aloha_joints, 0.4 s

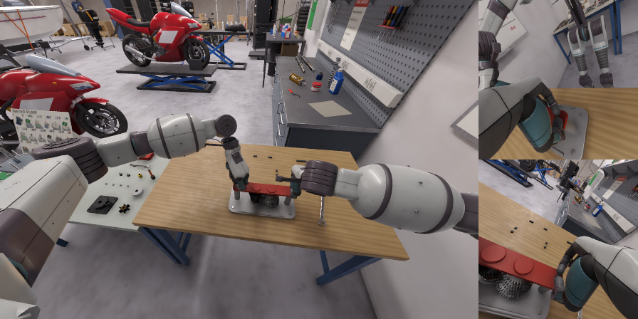R joints 80 55 -86 131 31 -84 88, 568 -163 116, 0 1 -100, 99 -16 0, 0, tips 25 43 133, 28 70 136, 9 56 79. L joints 84 39 -81 98 110 -82 -85, 566 68 116, 1 -2 -100, 75 66 0, 0, tips 25 -42 133, 28 -70 136, 9 -56 80. Torso joints 530. Base. Camera 156 10 670, 71 9 -70, 12 -99 0
[1.468, 0.686, -1.415, 1.714, 1.924, -1.428, -1.477, 0.00, 0.025, -0.042, 0.133, 0.028, -0.070, 0.136, 0.009, -0.056, 0.080, 1.394, 0.966, -1.496, 2.281, 0.547, -1.464, 1.532, 0.00, 0.025, 0.043, 0.133, 0.028, 0.070, 0.136, 0.009, 0.056, 0.079, 0.530, 0.000, 0.000, 0.000]

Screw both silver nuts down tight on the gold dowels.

[1.501, 0.616, -1.451, 1.657, 1.934, -1.580, -1.678, 0.00, 0.025, -0.050, 0.130, 0.029, -0.061, 0.132, 0.009, -0.055, 0.080, 1.380, 0.881, -1.480, 2.263, 0.545, -1.705, 1.768, 0.00, 0.025, 0.051, 0.129, 0.029, 0.062, 0.131, 0.009, 0.056, 0.079, 0.530, 0.000, 0.000, 0.000]
